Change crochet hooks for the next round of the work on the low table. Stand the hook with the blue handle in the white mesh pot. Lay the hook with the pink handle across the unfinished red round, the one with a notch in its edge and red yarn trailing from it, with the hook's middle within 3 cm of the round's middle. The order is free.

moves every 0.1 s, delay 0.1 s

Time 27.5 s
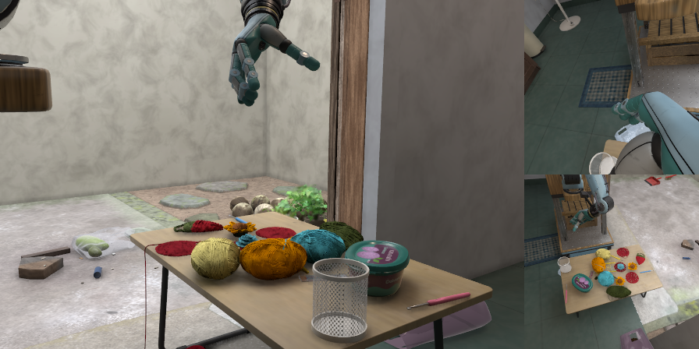C509 R511488435558563449420530448096t515488623i521606624m504606625r487607622l472604602e471378427

R499499500
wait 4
Ri498500500m500487500r500495501
Ri496500500m500461491r500472499l501485506
Ri495500500m501444468r501440477l505454502
Rm502454454r502442452l507437477
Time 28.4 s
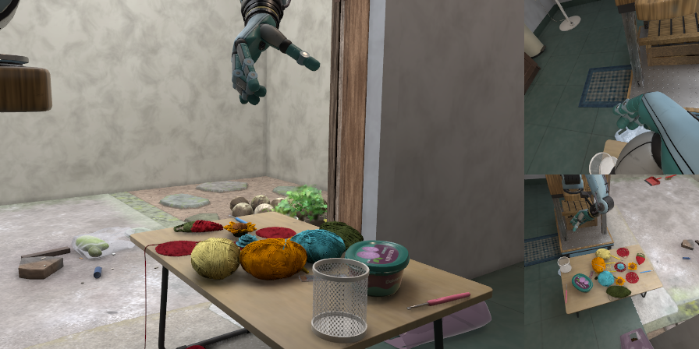C509 R511488435558563449420530448089t515488623i518605624m504578621r487588622l473595606e471378427

Ri498500500m502477460r505467448l506453454
Rm501494479r502492471l504482457
Rl500499479
Rr500500496l501500495
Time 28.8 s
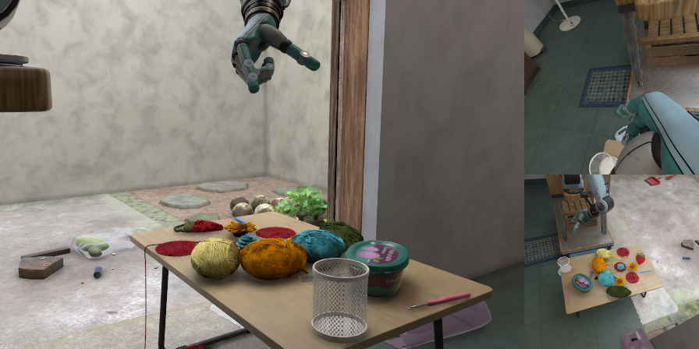C509 R511488435558563449420530448072t515488623i516605624m506544575r490540570l478539562e471378427

Rt500501500i500499500l501500498
R498504501502503499500t500504501i500496501
R496509503505506498500t500507501i500493501
R496510504506507498500t500509501i500491501
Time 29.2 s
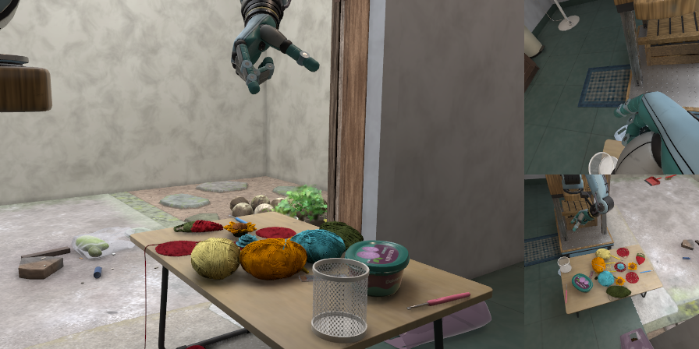C509 R511490436557564448419532450066t515492624i516601625m506544575r490540566l479539560e471378427

Rt500511501i500490501
R498502501t500510499i500490496
Rt500510493i500489490
Rt500511486i500490486
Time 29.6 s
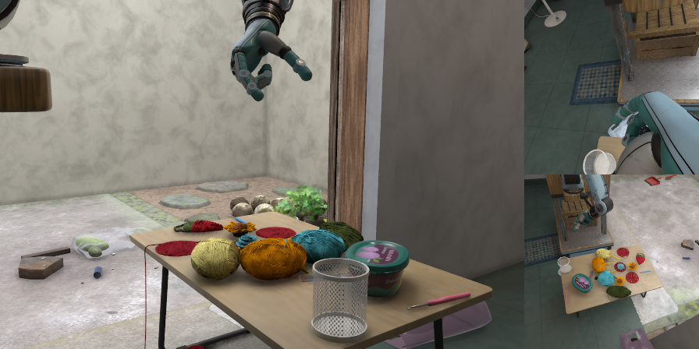C509 R510492436556565448418535455044t515505623i516586621m506544575r490540566l479539560e472378427

Rt500510484i500491486
Rt501508488i501491491
Rt501508494i501491496
R499498499t501510498i501495500
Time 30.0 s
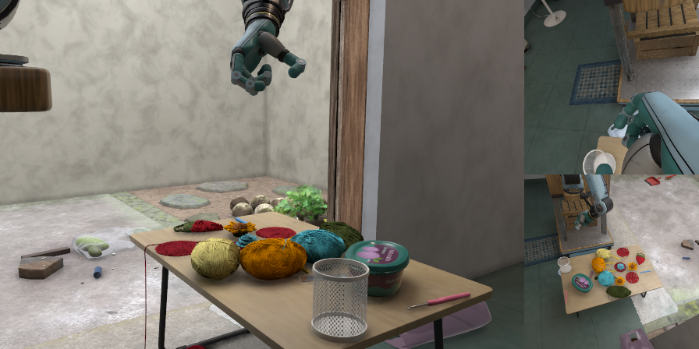C509 R510492436556565448418535455026t516517607i516574607m506544575r490540566l479539560e472378426

Rt500505499i500495500
Rt500502500i500495500
hold
Rt500501500i500497500
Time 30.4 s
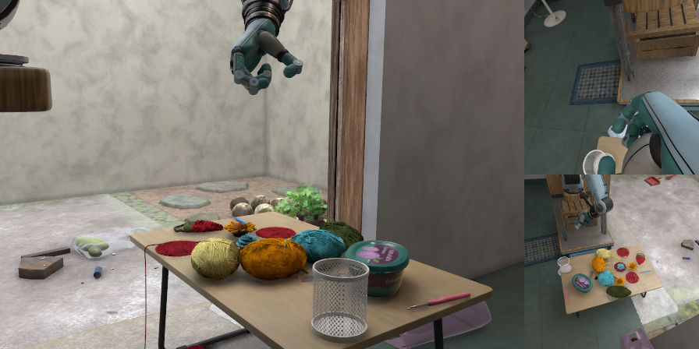C509 R510492436556565448418535455018t517523606i517568608m506544575r490540566l479539560e472378426

R499498500t500503500
Rt501504500
R499499500t500501500i500498500
R498502501501502500500t501504498i501495498m500500498r500500498l500501498
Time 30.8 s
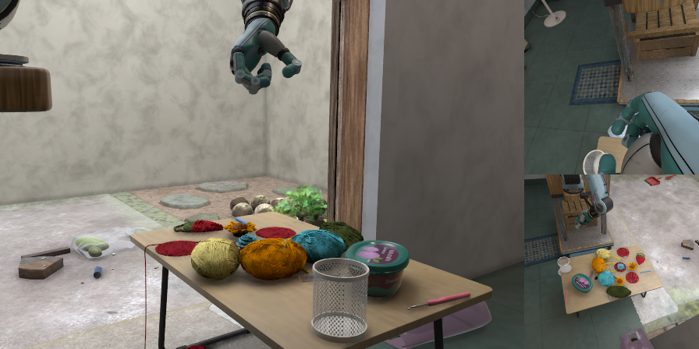C509 R510491436556565448418535455014t517526606i517567608m506543575r490540566l479539560e472378426

R497506503504505499500t500501500i500500501m500500499r500500499l500501500
R495512506507509498500i500501500
R492519511511514497500t500500501m500500501r500500501l500500501
R490526517514520496500
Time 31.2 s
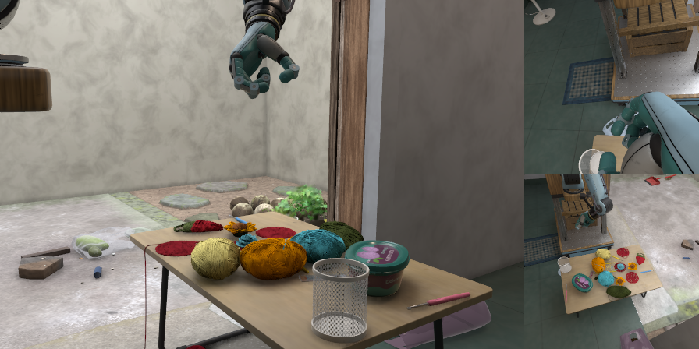C509 R509495438552567448415539465013t517527606i518566608m506543574r490540566l479540560e473379426

R489531523518527495500
R489535529520533494500
R491537536523539493500
R495538543524546492500
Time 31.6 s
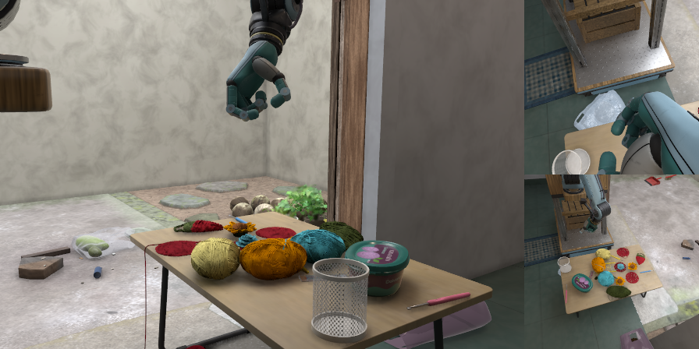C509 R505507447539576447412548505012t517528606i518566607m506543574r490540566l479539560e478382426

R502537549525553492500e519514496
R511535554524559492500
R522532556524565492500
R535528555523571492500
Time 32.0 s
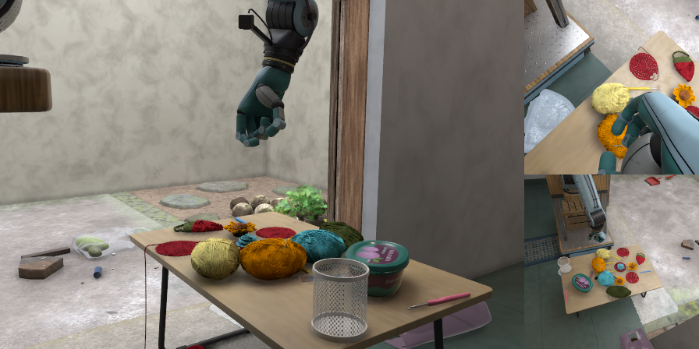C509 R506520465513587452442545567012t517528606i518566607m506543574r490540566l479539560e485388425

R548524550522575493500
R560522541521579494500
R570521529519582495500
R575522513518584497500
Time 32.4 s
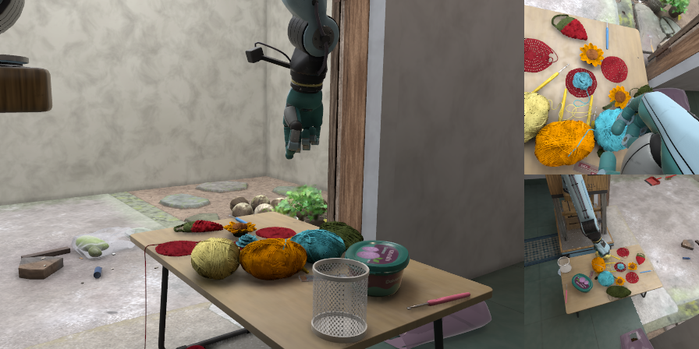C509 R522528481485596475521527594012t517528606i518566607m506543574r490540566l479539560e493395423

R575525497516585498500
R571528481515584499500
R565530466513582498500
R558531454512579497500e523529492
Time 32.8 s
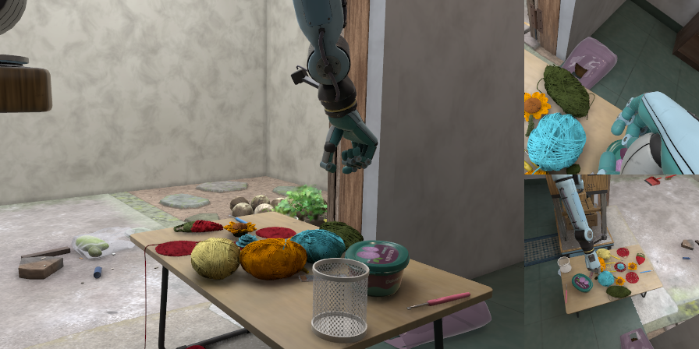C509 R546538479479597512591515539012t517528606i518566607m506543574r490540566l479539560e501403420

R549530444510574496500
R539527438508569494500
R530524434506564493500
R521521434504558491500
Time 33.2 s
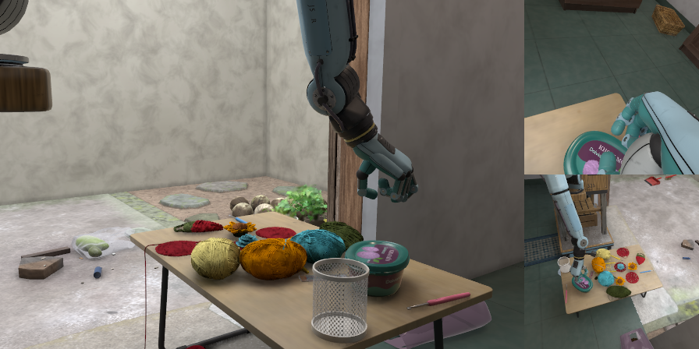C509 R561546464499595530594511469012t517528606i518566607m506543574r490540566l479539560e506410418

R513517437502551491500
R507514442501544491500e511520496
R502510450500536492500e509517496
R499507459499529493500e507514497
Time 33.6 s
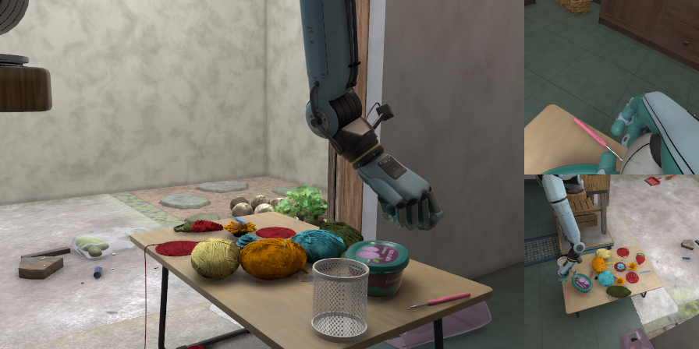C509 R567553441527593525559504419012t517528606i518566607m506543574r490540566l479539560e511419416

R498504469498522494500e505510499
R497502480498514496500
R498500489499508498500
hold
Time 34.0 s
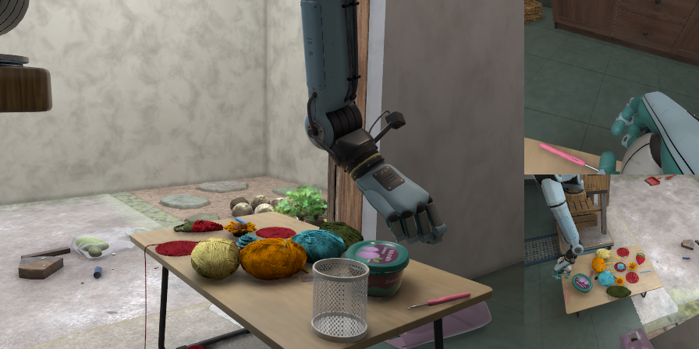C509 R567554432537591517542500409012t517528606i518566607m506543574r490540566l479539560e512421416

hold
hold
R505506504
R511513508
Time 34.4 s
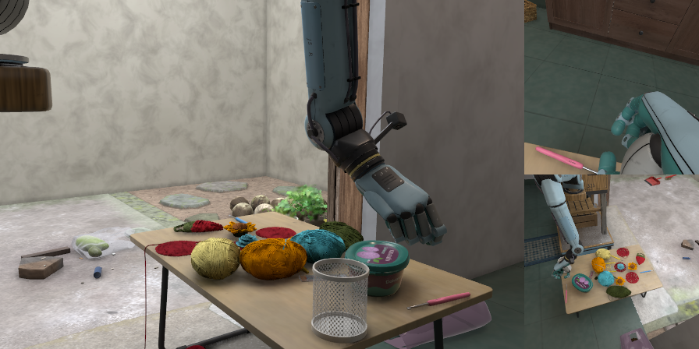C509 R567554432537591517541500409012t517528606i518566607m506543574r490540566l479539560e512422416

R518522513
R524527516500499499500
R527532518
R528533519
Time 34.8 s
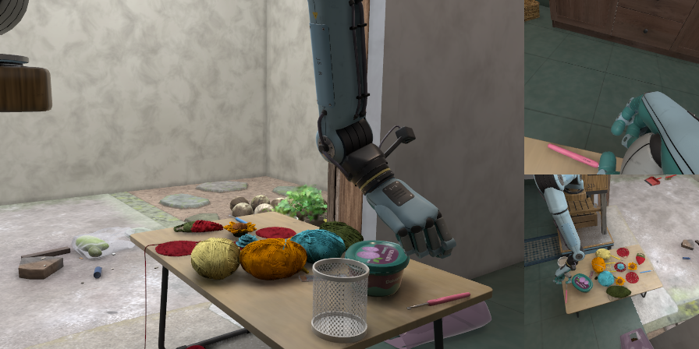C509 R574563437537591517542500409012t517528606i518566607m506543574r490540566l479539560e515432419

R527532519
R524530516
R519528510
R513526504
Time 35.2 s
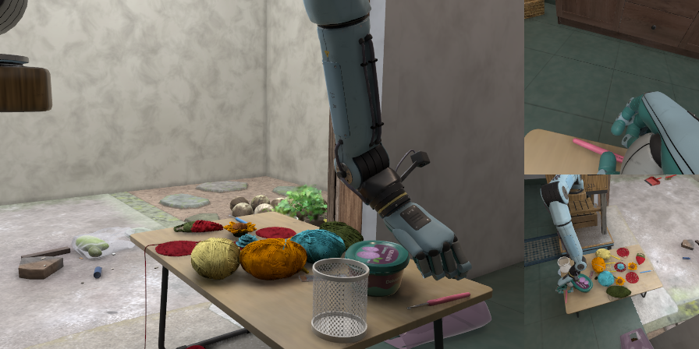C509 R583574443537591517542500409012t517528606i518566607m506543574r490540566l479539560e518446423

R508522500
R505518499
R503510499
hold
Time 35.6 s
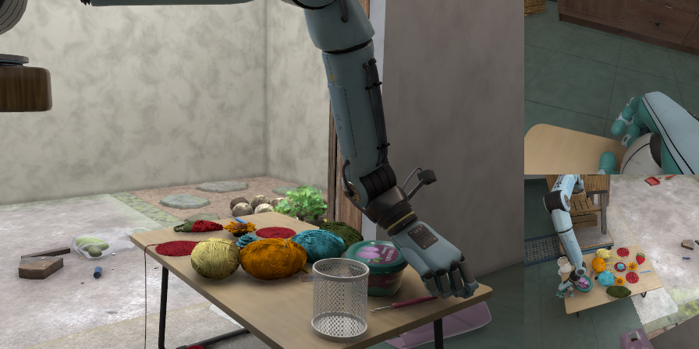C509 R585581443537591517542500409012t517528606i518566607m506543574r490540566l479539560e518453423

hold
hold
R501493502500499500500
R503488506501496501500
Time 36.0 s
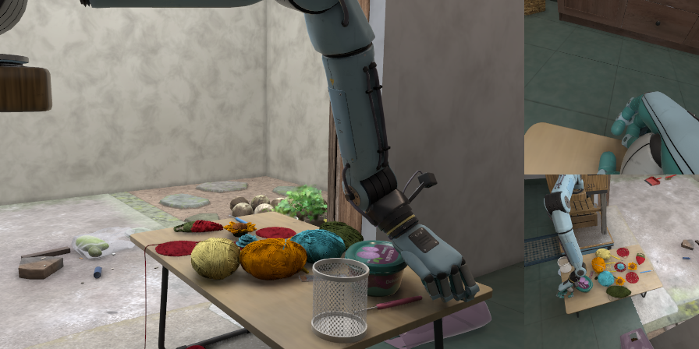C509 R585581443537591517542500409012t517528606i518566607m506543574r490540566l479539560e518453423

R507483515504492502500
R512481524506487503500
R516482536509480503500
R519484545511473504500
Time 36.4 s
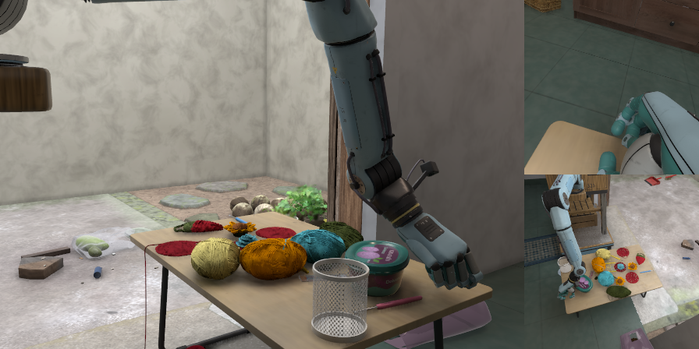C509 R589576450531591527553506416012t517528606i518566607m506543574r490540566l479539560e518449422

R520485553512467504500
R520485557512462503500
R516484556512458502500e504504485
R512483552511457500500e505508482
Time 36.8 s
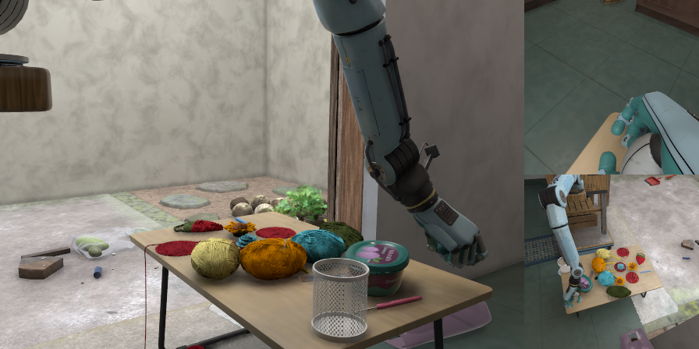C509 R594571469512587548582519445012t517528606i518566607m506543574r490540566l479539560e519448418

R508482544510456498500e505510480
R504482538508456497500e505514480
R499482528507455496500e507518476
R496484521507455494500e507522475
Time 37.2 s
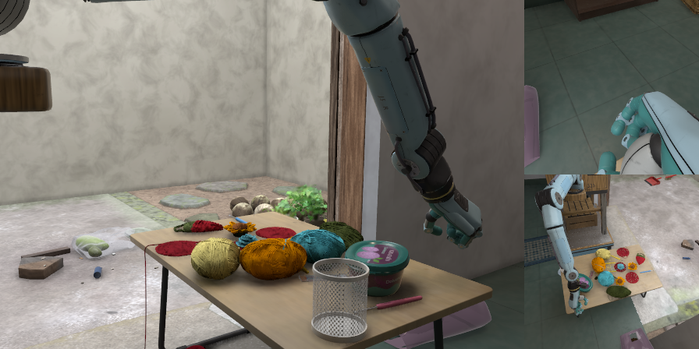C509 R595566484487582556598520494012t517528606i518566607m506543574r490540566l479539560e521451413

R492486509505455493500e507523474
R489489500505456492500e505523475
R486491490504456492500
R484494481503456491500
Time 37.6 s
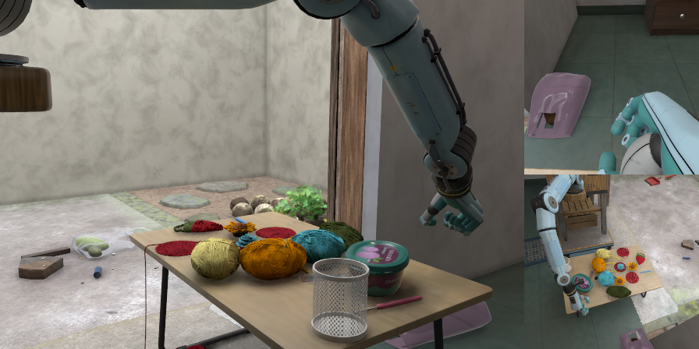C509 R591562485467581548589511543012t517528606i518566607m506543574r490540566l479539560e523458406

R482498469502456491500
R481502459501456492500
R479507449501457493500
R479510443501459494500
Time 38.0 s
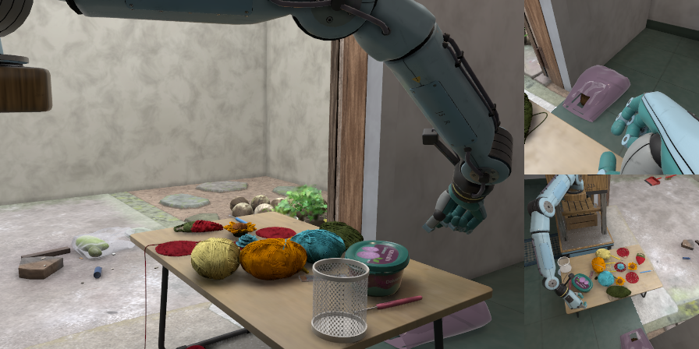C509 R585562473456585529558502581012t517528606i518566607m506543574r490540566l479539560e523465400

R480512441500464496500
R482513443500468497500
R484514448500474499500
R485515453500478500500
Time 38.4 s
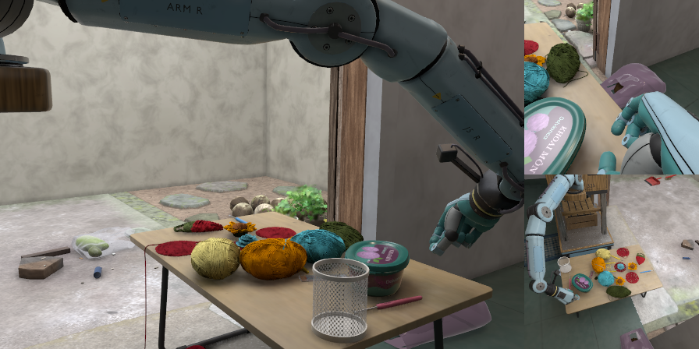C509 R579567453452587512523500597012t517528606i518566607m506543574r490540566l479539560e523474395

R487516461500482501500
R490516467499486501500
R492516477499490501500
R494514484
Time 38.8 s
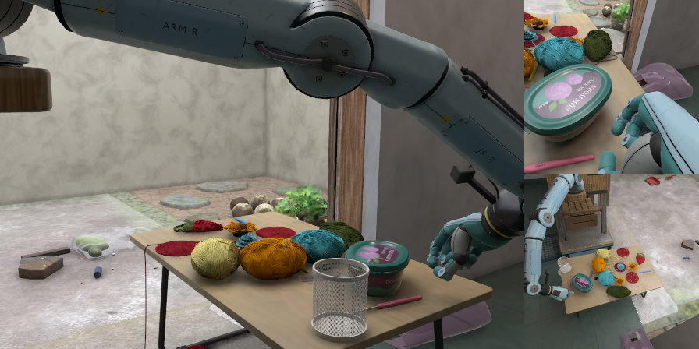C509 R576573441450587503506500600012t517528606i518566607m506543574r490540566l479539560e522483395

R496509492500496500500
R498504496500498500500
hold
hold
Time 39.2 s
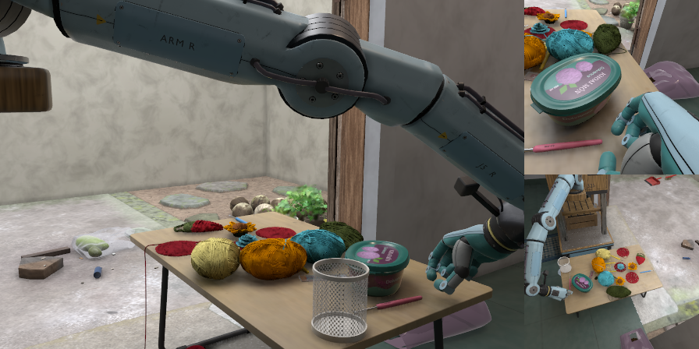C509 R575575439450587501503500600012t517528606i518566607m506543574r490540566l479539560e521487395

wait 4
R500498501
hold
hold
R499499501
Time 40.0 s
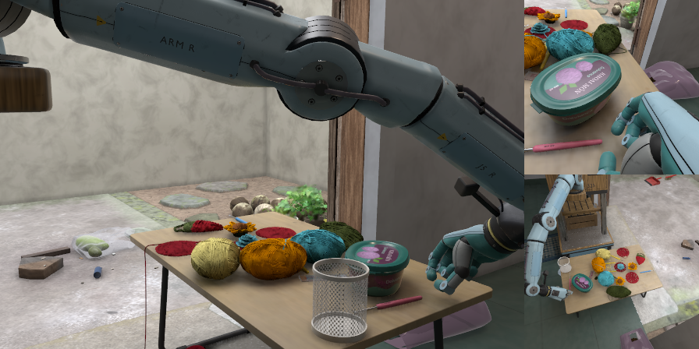C509 R575575439450587501503500600012t517528606i518566607m506543574r490540566l479539560e521488396

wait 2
R493503502t500501500i500499500
R486508503500499500500t500502500
R482511504i500498500
R482512505500498500500t501505498i501496498m500500498r500500498l500500498
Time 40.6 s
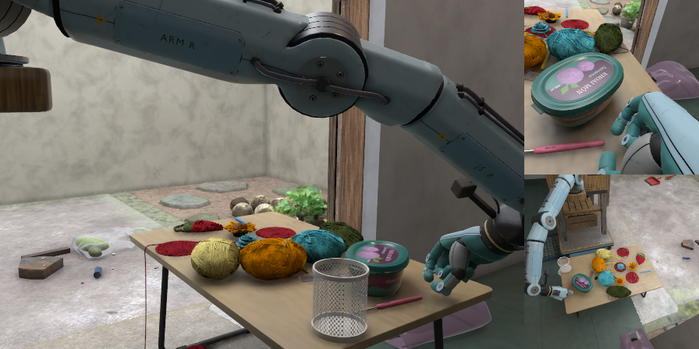C509 R572577440450587501502500600011t517529606i518566607m506543574r490540566l479539560e521485394

R486511505t500500499i500499500m500501500r499500500l500499500
R489509504t500499500m500500501r500500501
R493506503r500500501
Rt500499501
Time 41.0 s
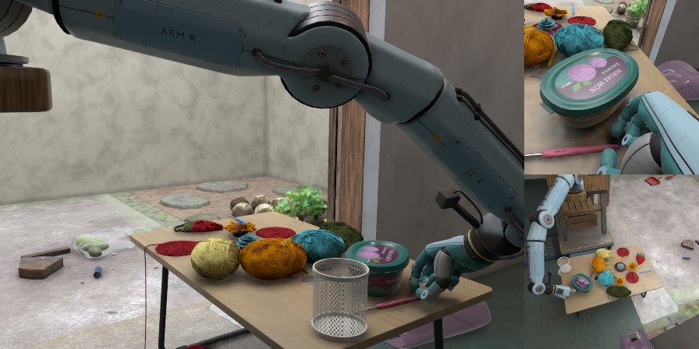C509 R568581441450586500501500600009t518530605i518564607m506544574r490540566l478539559e522484393

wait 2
Rl501501500
hold
R499499500
R499501500
R499503499501500499500
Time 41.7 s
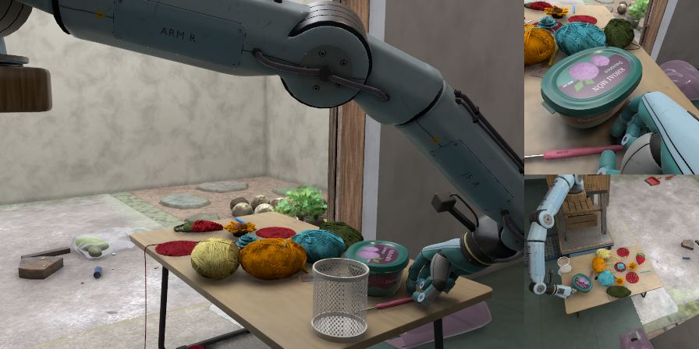C509 R567582442450587500501500600010t518529606i518564607m506543574r490540566l479539560e522484393

R500504499
R500504500
R500504500500500500500
R499504501
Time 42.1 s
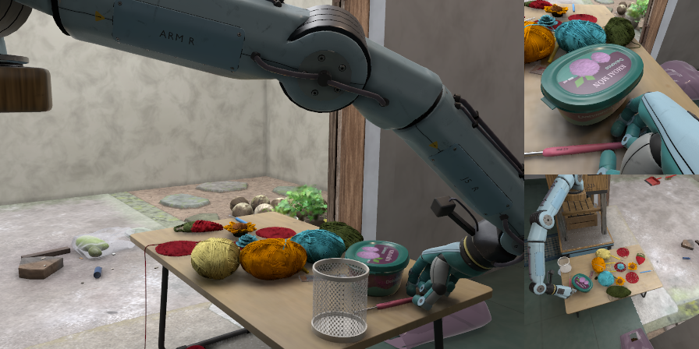C509 R567583442450587501501500600010t518529606i518564607m506543574r490540566l479539560e521485393

R499499500
hold
hold
Rt499500501
